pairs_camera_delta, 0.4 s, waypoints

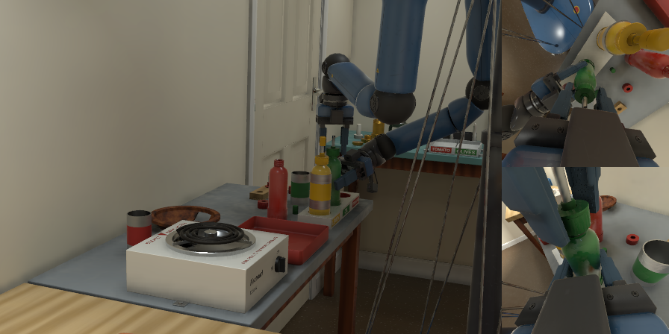R 219 41 1921, -75 44 -49, -61 -18 77, 51. L 223 -47 1904, -2 98 21, -100 -1 -5, 46. Base. Camera 521, 2 -98 -21

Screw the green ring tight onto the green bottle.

R: position x=+0 y=+0 z=+0 grip=-10 | L: position x=+0 y=+0 z=+0 rotation rx=+0.0 ry=+0.2 rz=+0.0 grip=-18 | base forward=+0 left=+0 turn_left=+0.0
